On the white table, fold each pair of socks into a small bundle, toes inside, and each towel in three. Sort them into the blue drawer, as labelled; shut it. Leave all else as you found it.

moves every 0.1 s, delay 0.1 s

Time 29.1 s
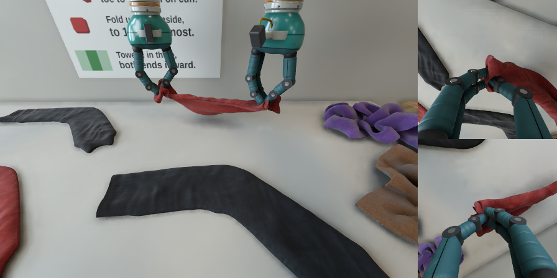C535 R534531338500600500423500564000t500491646i512502647m488504647e587466287 L472530354500600500597500525000t500509645i512495646m488495646e434467289 E500535

R501482490 L500482490
R500485491 L500486490
R500488493 L500489492
R500494496 L500494496
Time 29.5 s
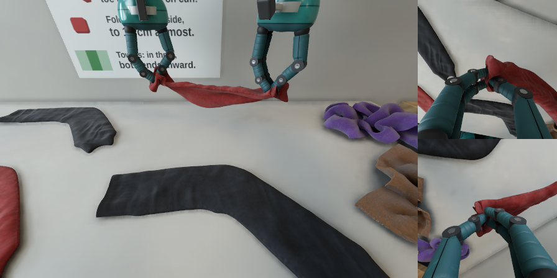C535 R534523334500600500423500564000t500491646i512502647m488504647e590462285 L472523349500600500597500525000t500509645i512495646m488495646e428462288 E500535

hold
hold
hold
hold
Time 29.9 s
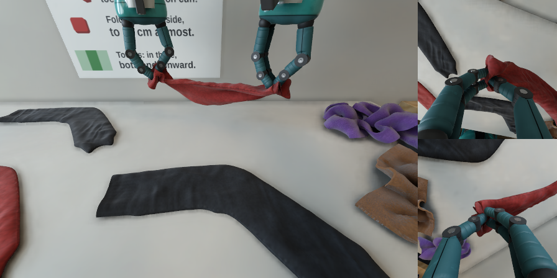C535 R534523333500600500423500564000t500491646i512502647m488504647e590461285 L472523349500600500597500525000t500509645i512495646m488495646e428462288 E500535

hold
B499502500
B498505500
B497509500
R499500499 B497512500
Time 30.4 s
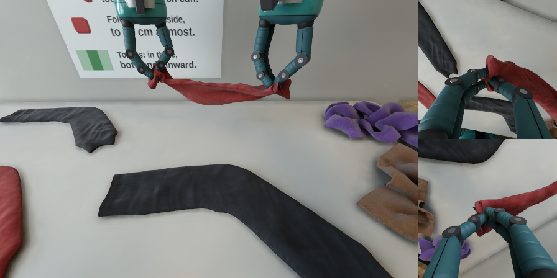C535 R534523333500600500423500564000t500491646i512502647m488504647e590461285 L472523349500600500597500525000t500509645i512495646m488495646e428462288 E500535

B496515500
B494518500
B493521500
B493524500
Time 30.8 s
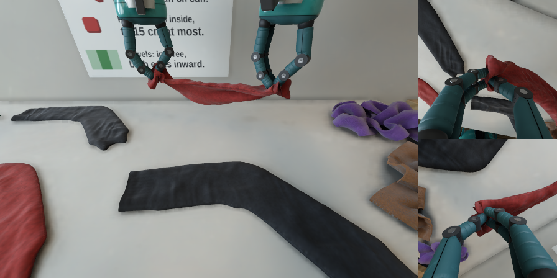C535 R534523333500600500423500564000t500491646i512502647m488504647e590461285 L472523349500600500597500525000t500509645i512495646m488495646e428462288 E500535

B492526500
B491529500
B490531500
B490533500
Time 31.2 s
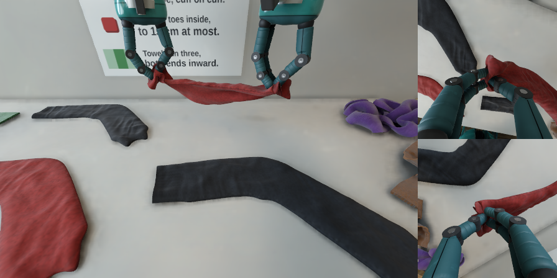C535 R534523333500600500423500564000t500491646i512502647m488504647e590461285 L472523349500600500597500525000t500509645i512495646m488495646e428462288 E500535

B489534500
B489536500
B489537500
B488538500
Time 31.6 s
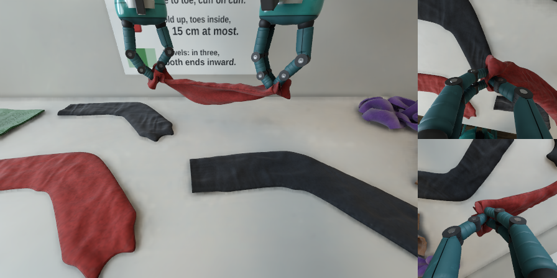C535 R534523333500600500423500564000t500491646i512502647m488504647e590461285 L472523349500600500597500525000t500509645i512495646m488495646e428462288 E500535

B488539500
B488539500
B488539500
B488539500
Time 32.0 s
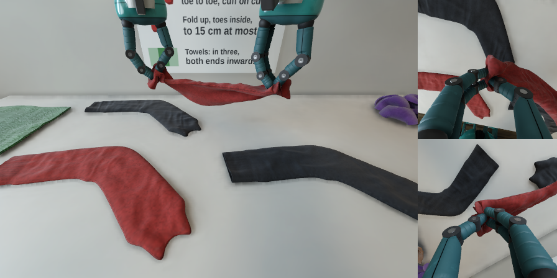C535 R534523333500600500423500564000t500491646i512502647m488504647e590461285 L472523349500600500597500525000t500509645i512495646m488495646e428462288 E500535

B488539500
B488538500
B488537500
B489536500
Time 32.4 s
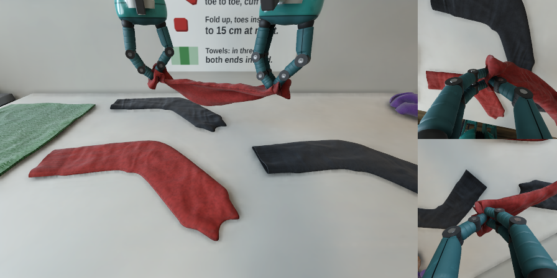C535 R534523333500600500423500564000t500491646i512502647m488504647e592461286 L472523349500600500597500525000t500509645i512495646m488495646e430462289 E500535

B489535500
B490533500
B491530500
B491528500
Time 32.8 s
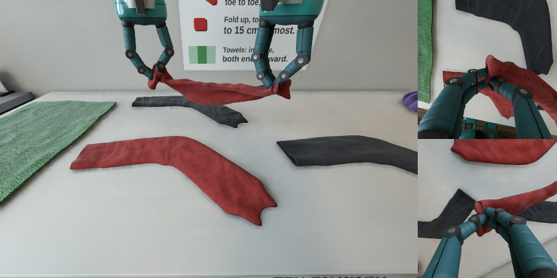C535 R534523333500600500423500564000t500491646i512502647m488504647e590461285 L472523349500600500597500525000t500509645i512495646m488495646e429462288 E500535

B492526500
B493523500
B494520500
B494518500
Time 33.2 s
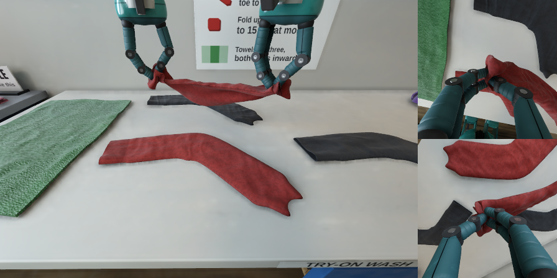C535 R534523333500600500423500564000t500491646i512502647m488504647e590461285 L472523349500600500597500525000t500509645i512495646m488495646e429462288 E500535

B495515500
B496511500
B498508500
B499505500
